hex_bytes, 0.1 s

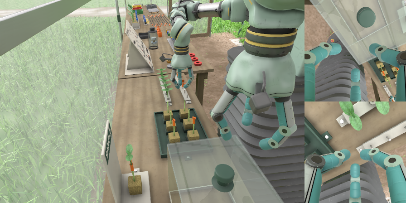R 103 435 813, 0 100 0, 83 0 55, 21, tips 0 -18 147, 16 9 147, -17 10 147. L 153 250 275, 0 100 0, -100 0 -9, 54, tips 0 35 147, 30 -18 147, -31 -17 147. Base. Camera 539, -4 54 84, 100 7 0

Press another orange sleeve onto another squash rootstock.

8D98A383A7FE8038DCDAA8008008008008008008008008007FC7FF7FF8008008009E1800800800800800800800800800800800800
